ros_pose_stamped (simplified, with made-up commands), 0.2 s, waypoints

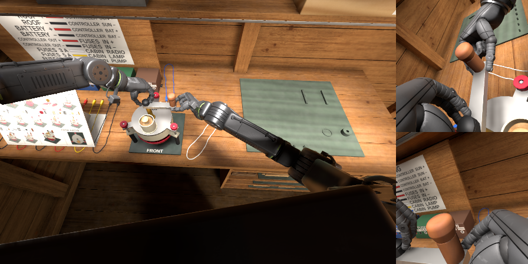R 540 21 1054, 16 85 -50, 98 -19 0, 9, tips 13 25 104, 13 55 105, 5 38 52, -9 36 47, -18 35 43. L 559 123 1074, 0 2 -100, -45 89 2, 24, tips 12 -22 104, 21 -58 105, 5 -58 105, -8 -35 47, -18 -35 43. Base. Camera 120 -8 1569, 49 -8 -87, -15 -99 0
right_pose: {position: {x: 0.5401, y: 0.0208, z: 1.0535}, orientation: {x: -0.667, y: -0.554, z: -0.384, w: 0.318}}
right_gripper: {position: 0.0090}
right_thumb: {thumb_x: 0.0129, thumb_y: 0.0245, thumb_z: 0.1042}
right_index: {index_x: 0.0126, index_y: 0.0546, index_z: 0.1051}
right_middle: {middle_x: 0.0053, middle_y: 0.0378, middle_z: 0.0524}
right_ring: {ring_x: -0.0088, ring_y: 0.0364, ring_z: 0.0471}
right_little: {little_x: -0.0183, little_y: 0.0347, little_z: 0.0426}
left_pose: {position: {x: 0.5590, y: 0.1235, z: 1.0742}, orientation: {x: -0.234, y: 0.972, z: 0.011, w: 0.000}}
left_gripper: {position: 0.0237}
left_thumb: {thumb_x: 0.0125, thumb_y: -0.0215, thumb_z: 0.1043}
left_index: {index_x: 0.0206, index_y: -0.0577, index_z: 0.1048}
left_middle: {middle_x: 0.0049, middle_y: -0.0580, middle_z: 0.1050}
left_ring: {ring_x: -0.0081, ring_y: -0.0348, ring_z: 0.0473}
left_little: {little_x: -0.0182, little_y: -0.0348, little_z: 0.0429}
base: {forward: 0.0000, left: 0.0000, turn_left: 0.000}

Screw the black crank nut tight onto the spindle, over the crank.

right_pose: {position: {x: 0.5406, y: 0.0199, z: 1.0537}, orientation: {x: -0.667, y: -0.554, z: -0.384, w: 0.318}}
right_gripper: {position: 0.0000}
right_thumb: {thumb_x: 0.0163, thumb_y: 0.0546, thumb_z: 0.0907}
right_index: {index_x: 0.0186, index_y: 0.0236, index_z: 0.0891}
right_middle: {middle_x: 0.0053, middle_y: 0.0374, middle_z: 0.0528}
right_ring: {ring_x: -0.0089, ring_y: 0.0366, ring_z: 0.0470}
right_little: {little_x: -0.0180, little_y: 0.0347, little_z: 0.0425}
left_pose: {position: {x: 0.5576, y: 0.1219, z: 1.0753}, orientation: {x: -0.407, y: 0.914, z: 0.001, w: -0.001}}
left_gripper: {position: 0.0234}
left_thumb: {thumb_x: 0.0126, thumb_y: -0.0215, thumb_z: 0.1043}
left_index: {index_x: 0.0204, index_y: -0.0568, index_z: 0.1049}
left_middle: {middle_x: 0.0049, middle_y: -0.0573, middle_z: 0.1051}
left_ring: {ring_x: -0.0082, ring_y: -0.0348, ring_z: 0.0472}
left_little: {little_x: -0.0179, little_y: -0.0348, little_z: 0.0428}
base: {forward: -0.0001, left: 0.0000, turn_left: 0.000}
